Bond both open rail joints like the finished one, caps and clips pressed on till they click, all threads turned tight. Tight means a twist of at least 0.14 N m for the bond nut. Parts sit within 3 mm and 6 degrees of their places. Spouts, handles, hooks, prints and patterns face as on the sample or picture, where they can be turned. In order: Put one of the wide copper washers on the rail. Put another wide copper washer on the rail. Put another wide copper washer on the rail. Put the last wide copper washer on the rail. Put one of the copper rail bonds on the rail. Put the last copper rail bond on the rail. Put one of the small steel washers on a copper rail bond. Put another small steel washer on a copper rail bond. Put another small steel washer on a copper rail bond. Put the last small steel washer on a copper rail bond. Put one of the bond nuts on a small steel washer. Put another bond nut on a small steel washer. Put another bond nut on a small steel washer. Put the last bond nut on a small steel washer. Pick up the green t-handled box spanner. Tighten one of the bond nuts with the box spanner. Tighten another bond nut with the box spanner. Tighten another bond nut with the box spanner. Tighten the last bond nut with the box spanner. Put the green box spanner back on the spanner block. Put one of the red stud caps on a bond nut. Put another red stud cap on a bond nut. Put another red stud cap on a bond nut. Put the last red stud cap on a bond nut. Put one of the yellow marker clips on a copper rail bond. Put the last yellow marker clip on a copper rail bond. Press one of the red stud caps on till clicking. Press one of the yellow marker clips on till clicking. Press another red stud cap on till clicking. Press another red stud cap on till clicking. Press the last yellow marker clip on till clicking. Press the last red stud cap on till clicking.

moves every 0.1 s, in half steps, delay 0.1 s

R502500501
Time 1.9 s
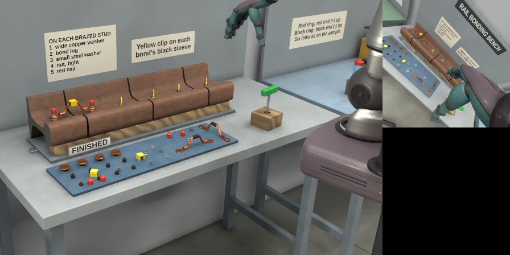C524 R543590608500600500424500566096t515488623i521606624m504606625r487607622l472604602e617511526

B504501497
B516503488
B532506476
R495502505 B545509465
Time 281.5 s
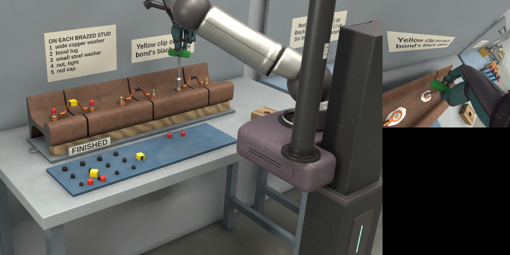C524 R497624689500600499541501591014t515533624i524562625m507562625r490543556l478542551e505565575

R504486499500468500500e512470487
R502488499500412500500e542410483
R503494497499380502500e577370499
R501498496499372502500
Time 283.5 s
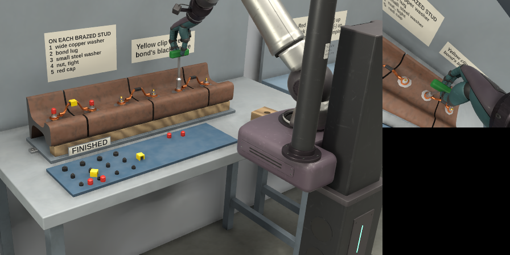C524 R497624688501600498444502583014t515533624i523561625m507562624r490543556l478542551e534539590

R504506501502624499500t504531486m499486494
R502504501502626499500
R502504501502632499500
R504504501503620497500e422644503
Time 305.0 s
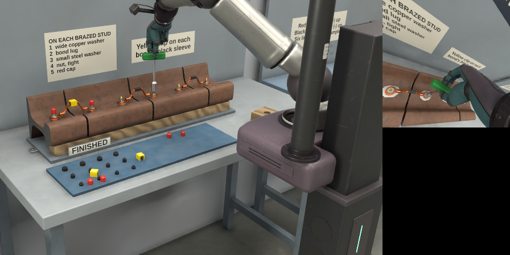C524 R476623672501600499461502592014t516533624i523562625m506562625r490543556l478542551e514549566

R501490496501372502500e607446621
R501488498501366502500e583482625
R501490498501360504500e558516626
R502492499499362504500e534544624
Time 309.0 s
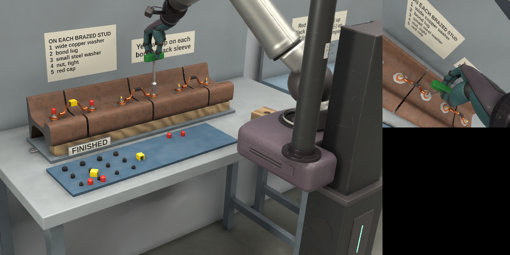C524 R476623672501600499441501581014t514533624i523561625m506562625r490543556l478542551e526540577

R500504500504624501500
R500504500502630501500e393660445
R502504501502626499500t504531486i498485494m499485493
R502504499502592499500
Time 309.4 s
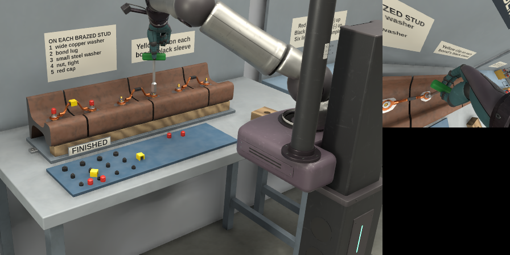C524 R476623672499600499508501600014t514533623i523561625m506562625r490543556l478542551e506559561

hold
hold
hold
hold
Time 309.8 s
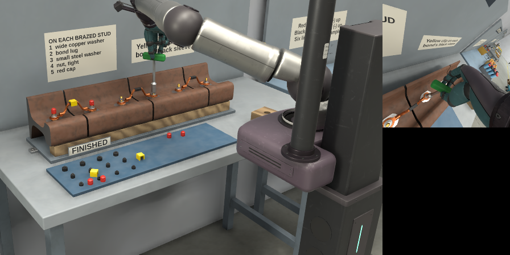C524 R476623672500600500537500593014t514533623i523561625m505562625r490543556l478542551e500572562

hold
R502496501
R502488499500494500500
R502486501500458500500
R502486499500414500500
R504492499500386500500e570372503
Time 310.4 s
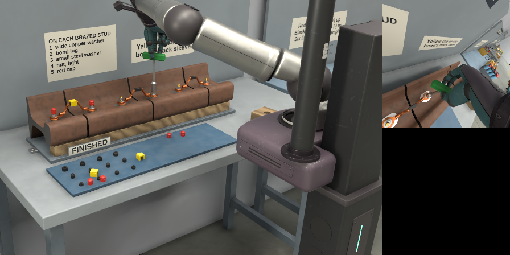C524 R475623672501600500532500595014t514533624i523561625m505562625r490543556l478542551e501570562

R505496497500378500500e595360539
R502500499502378501500
R501498498501378502500e623384601
R501494498501376502500
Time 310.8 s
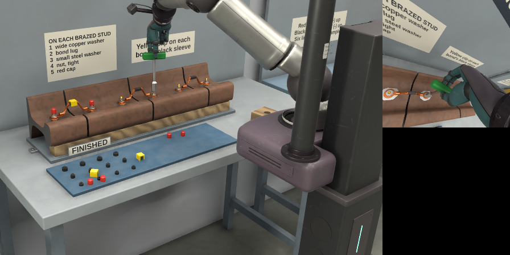C524 R476623672501600499467502594014t514533624i523561625m505562625r490543556l478542551e514549566

R501490498501372502500
R501488498501366502500e581486625
R501488498501360504500e554520625
R502492499499364504500
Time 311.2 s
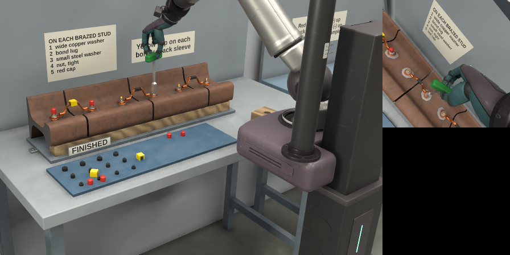C524 R475623671502600500413502549014t514533624i523561625m505562625r490543556l478542551e532538585

R504504499499402504500
R506514502499454504500
R506514500499526502500
R502508499499586502500
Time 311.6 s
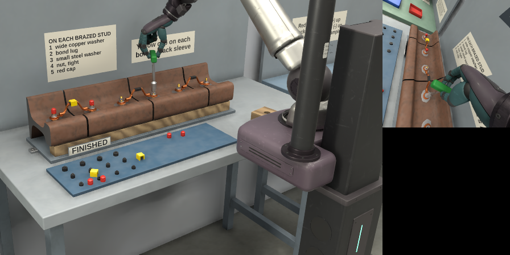C524 R475623671501600501400501490014t514533624i523561625m505562625r490543556l478542551e536543600

R502506499498622499500e472462399
R504508499498636499500
R504508501500636500500e423508375
R504508501502630501500e399542372
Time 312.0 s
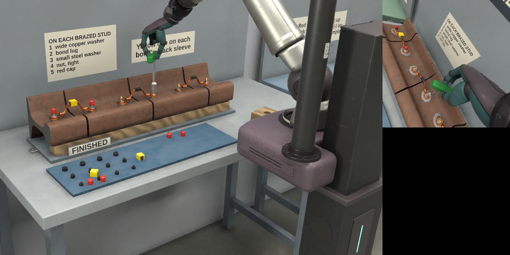C524 R475623671501600500410501544014t514533624i523561625m505562625r490543556l478542551e533538587

R504506501502626501500t505532485i498484494e378582372
R502506501502624501500
R500504500502624501500
R500504500502630501500m500484493
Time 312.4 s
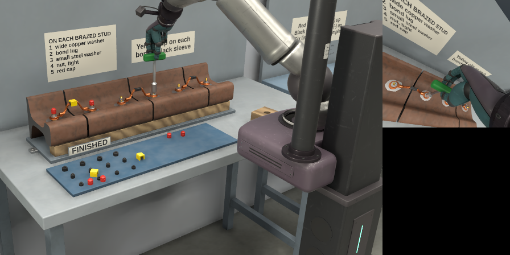C524 R476624672500600499463501593014t514533623i523561625m505562625r490543556l478542551e516547567

R502502501504628499500e414652482
R502494499504596499500
R502488499502546499500
R504486499500476500500t505531486m499485493
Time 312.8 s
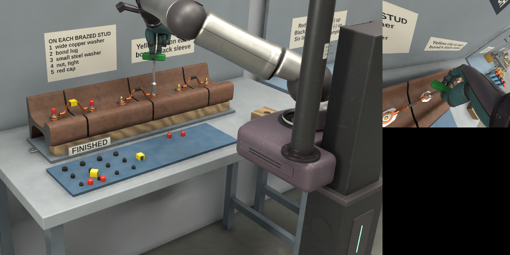C524 R475623672500600500530500596014t514533623i523561625m507562625r490543556l478542551e501570561

R504488499500420500500t504529487
R503492497500388500500e569376505
R503496497500378500500t504528488i498485495m499486494e593362539
R502498499502378501500
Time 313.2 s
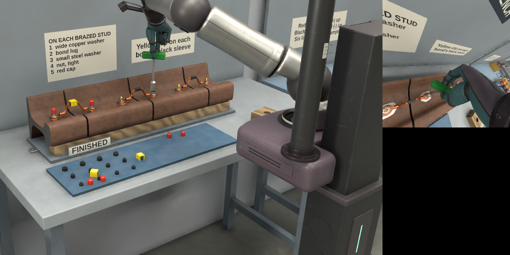C524 R475622672500600499501501600014t515533624i523561625m507562625r490543556l478542551e506560561

R502498499502378501500
R501494498502376501500t504527489m499487494e620414615
R501490496501372502500
R499488498501366502500t503525490i497486495
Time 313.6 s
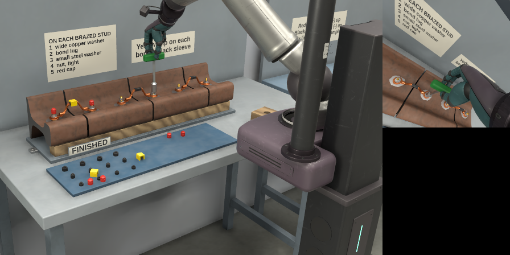C524 R476623671502600499437502577014t515533624i524561625m507563625r490543556l478542551e525540575

R501490498501360504500i497487495m499488495e556520626
R502494501499364504500t503525490i498487495e531548621
R506504502499400504500
R506514500499452504500t503527489i498486494m499487494
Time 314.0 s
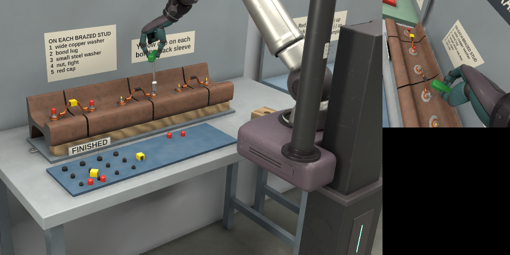C524 R475622671502600501401502511014t515533624i523562625m506562625r490543556l478542551e535540595

R504514499499526502500
R502508499498586501500
R502506499498624499500t504530486i499484494m500485493e470462398
R504508499500638500500t505533485i499483494m500484493
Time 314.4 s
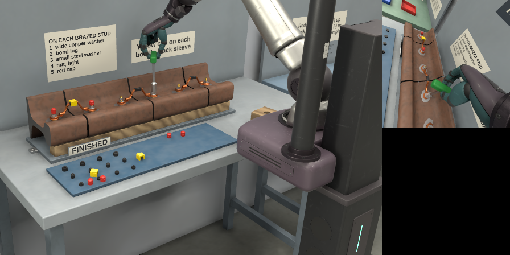C524 R475623671500600501400500507014t514533624i522562625m506562625r490543556l478542551e536541597

R504508501500636500500
R504508501502630501500e399542372
R504508501502626501500e377582374
R502506501502624501500t505531486i497485494m497486493e369618382
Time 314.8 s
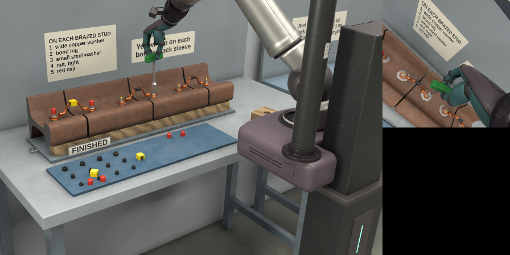C524 R476624672501600499433501574014t514533624i524561625m508562625r490543556l478542551e526539578

R500504500502624501500t505530487m497486494
R500504500502628501500
R501504498502628499500
R502504499504596499500e446612501
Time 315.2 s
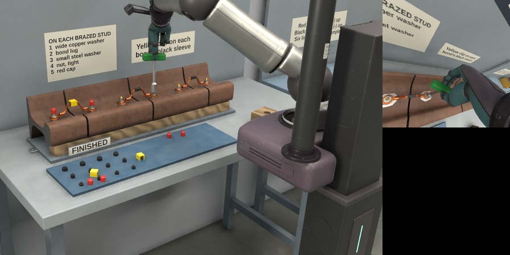C524 R476624672500600499497501600014t514533624i524561625m506562625r490543556l478542551e507559562

hold
R504504499502522499500
hold
hold
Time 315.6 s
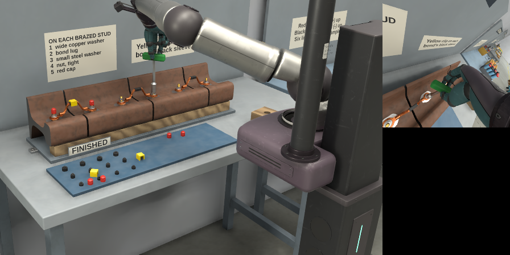C524 R476624672500600501537499593014t514533624i524561625m506562625r490543556l478542551e500572562

hold
R502496499
R502488499500494500500
R502486501500456500500
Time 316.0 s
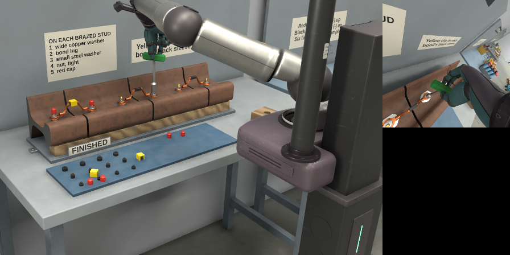C524 R476623672501600500538499592014t514533624i524561625m506562625r490543556l478542551e500573562

R502486499499414502500
R505492497499386502500e569372505
R505496497500378500500
R502498499502378501500
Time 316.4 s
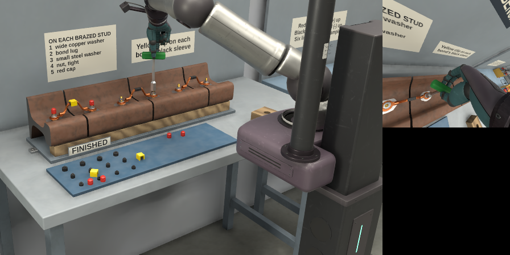C524 R475622672500600499492501600014t515533624i524561625m506562625r490543556l478542551e506560561

R501498498502378501500
R501494498501376502500e621414617
R501490498501372502500
R501488498501366502500
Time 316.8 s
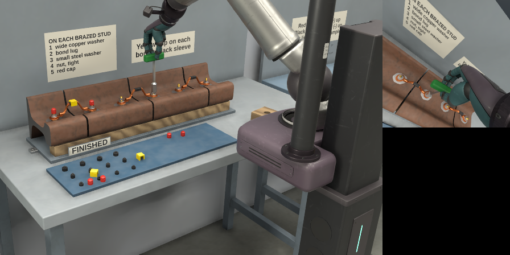C524 R476623671502600499430502571014t515533624i524561625m506562625r490543556l478542551e525540575

R501490498501360504500e556520626
R502492499501364504500e531546621
R504504501499400504500
R506512502499452504500
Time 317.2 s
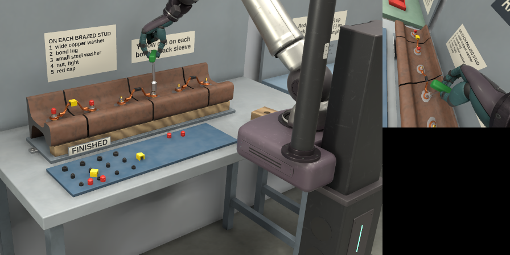C524 R475622671501600501400501502014t515533624i524561625m506562625r490543556l478542551e535541595

R504514499498526501500
R502508499499586502500
R502506499500624500500e472460399
R504508499500638500500
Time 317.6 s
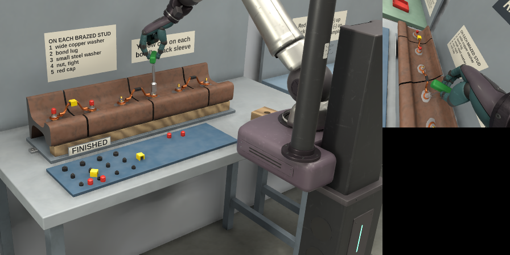C524 R475624671500600501401500516014t515533624i524561625m506562625r490543556l478542551e536541597

R506508502500636500500e423506375
R504508501499630502500e398542374
R504506501502626501500
R502506501502624501500
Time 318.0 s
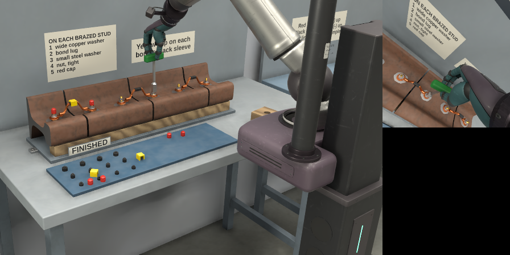C524 R476624672500600499440501580014t515533624i524561625m506562625r490543556l478542551e526540577

R500504500502624499500
R500504500502628501500
R502502501502628499500e416654483
R502494499504596499500
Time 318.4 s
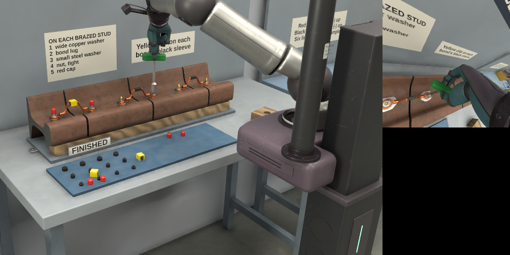C524 R476624672500600499506501600014t515533624i524561625m506562625r490543556l478542551e507559562

R502488499502548499500
R503486497502478501500
R504488499500420500500
R505492497500386500500
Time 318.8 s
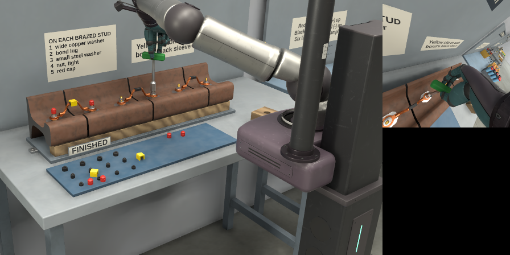C524 R475623672500600500526500597014t515533624i524561625m506562625r490543556l478542551e501570561

R504496499500376500500e593360540
R502498499502378501500
R501498498502378501500
R501494498502378501500
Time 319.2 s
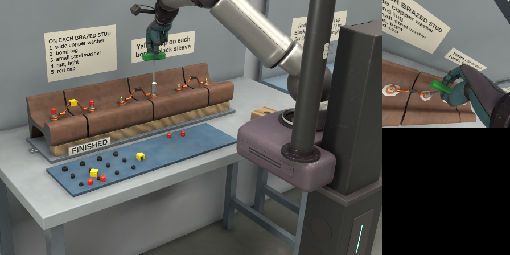C524 R476623672501600499459502591014t515533624i524561625m506562625r490543556l478542551e514549566

R501490498501372502500e607448623
R501488498501366504500e581486625
R501490498501360504500
R502494499501364504500
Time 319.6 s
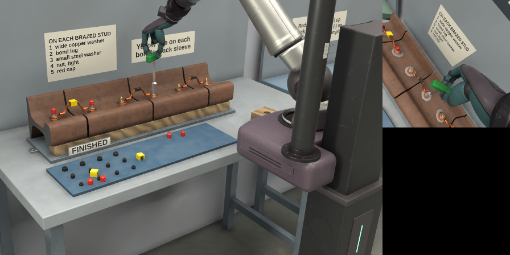C524 R475623671502600500408502540014t515533624i524561625m506562625r490543556l478542551e532538585

R504502501499400504500
R506512502499452504500
R504514499498526501500
R502508499499586502500e484468431
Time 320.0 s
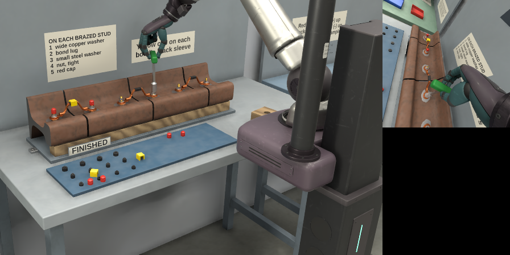C524 R475624672500600501400500490014t515533624i524561625m506562625r490543556l478542551e536544601

R502506499500624500500
R502508499500636500500
R504508501500636500500e425506375
R504508501500630500500e398542374
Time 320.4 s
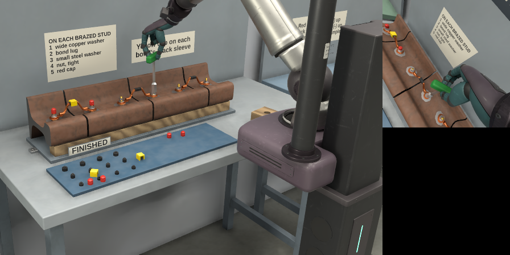C524 R475624671501600500415501553014t515533624i524561625m506562625r490543556l478542551e533538587

R504506501502626501500e377582374
R502506501502624501500
R500504500504624501500
R500504500504630501500
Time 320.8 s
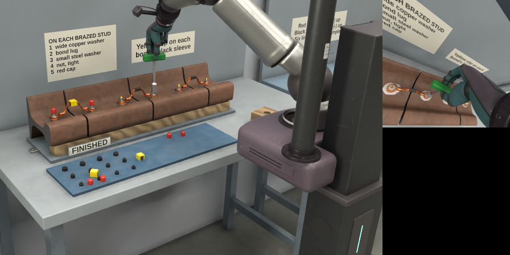C524 R476624672500600499471501596014t515533624i524561625m506562625r490543556l478542551e516547567

R502504499502628499500e414654482
R504504499502596499500
hold
hold
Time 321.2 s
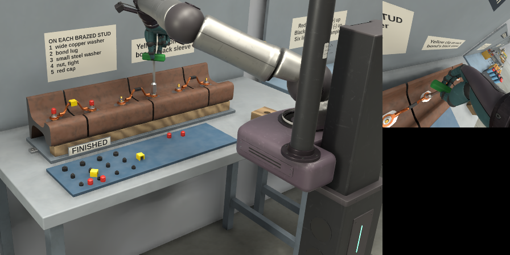C524 R475624672500600500533500594014t515533624i524561625m506562625r490543556l478542551e501570561

hold
R502504499
hold
R502500499
R502490501
R502486501500478500500
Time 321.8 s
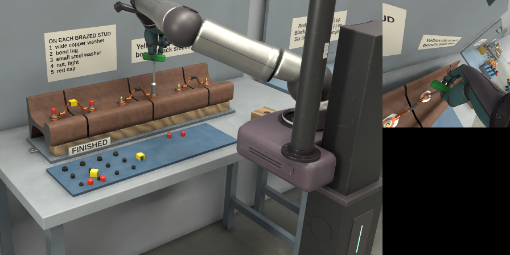C524 R476624672500600500538500593014t515533624i524561625m506562625r490543556l478542551e500573562

R502486501500436500500
R502490499500398500500
R505494497500380500500e584362519
R503498497502376501500
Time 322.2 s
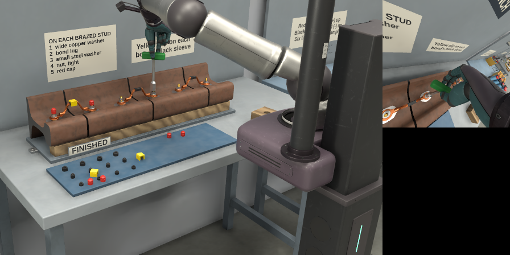C524 R475623672501600499510501599014t515533624i524561625m506562625r490543556l478542551e504563561

R502498499502378501500
R501496498501378502500e623398609
R501492498501376502500
R501490498501370502500
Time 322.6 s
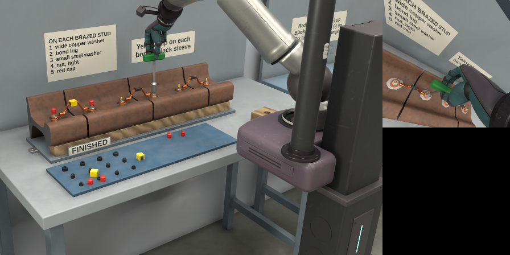C524 R476623671502600499444502583014t515533624i524561625m506562625r490543556l478542551e522542573

R501488498501362504500e568502627
R501490498499358504500e542536626
R502498499499380504500
R504510501499424504500
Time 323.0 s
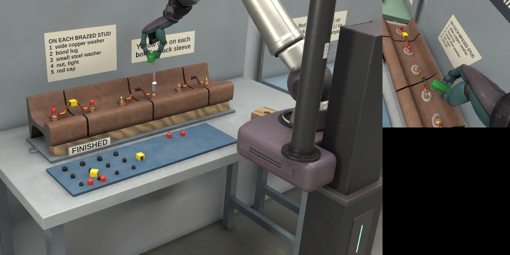C524 R475623671502600501402502520014t515533624i524561625m506562625r490543556l478542551e535539593

R506514502499490504500
R504510499499558502500
R502506499500606500500e481460414
R502506499498632499500
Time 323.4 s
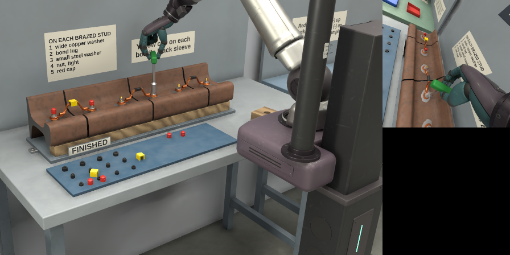C524 R475624672500600501400500500014t515533624i524561625m506562625r490543556l478542551e536542598

R504508501500638500500e436492378
R504508501499634502500e411524373
R504506501502628501500e387562371
R502506501502624501500
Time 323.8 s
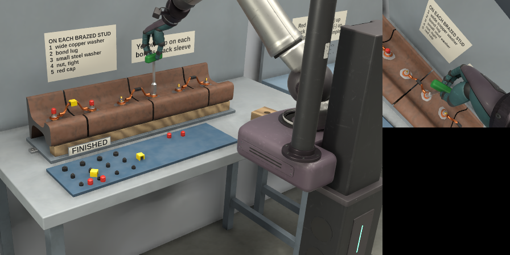C524 R476624672501600500427501568014t515533624i524561625m506562625r490543556l478542551e528539580

R502504501502624501500
R500504500504626501500t505531486i497484494e383654421
R502504501504632499500
R502498499504614499500
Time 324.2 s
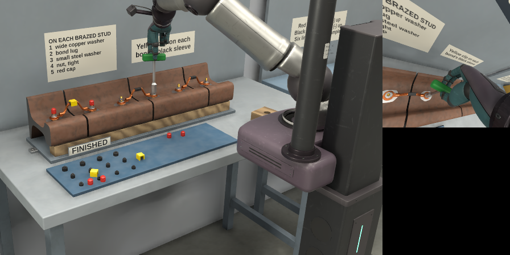C524 R476624672500600499488501599014t515533624i523561625m506562625r490543556l478542551e508556563

R502490499502574499500
R504486499502512501500
R504486499500446500500e524446488
R503490497500400500500
